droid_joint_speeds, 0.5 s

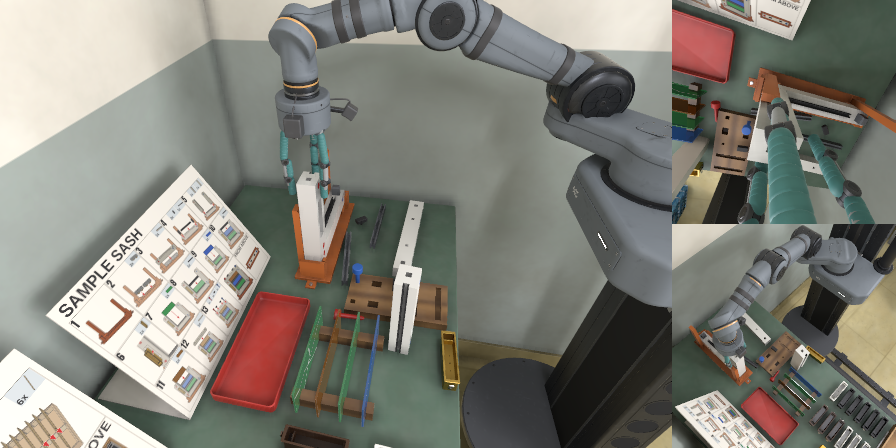R joints 51 -56 58 47 -26 90 -77, 653 -78 1003, 0 0 -100, 82 -57 0, 64. Torso joints 825. Base. Camera 478 600 1468, 14 -76 -64, -99 -15 -3

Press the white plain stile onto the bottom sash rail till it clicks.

[-0.14, 0.16, -0.20, -0.07, -0.14, 0.35, -0.15, 0.50, 0.002, 0.000, 0.000, 0.000]
